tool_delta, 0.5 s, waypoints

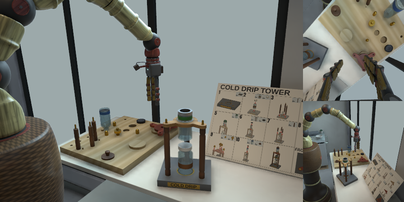R -2 363 1218, 0 100 -1, -31 1 95, 75. Base. Camera 1403, -1 29 96, 100 4 0

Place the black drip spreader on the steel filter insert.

R508670583499500500500 B500500500
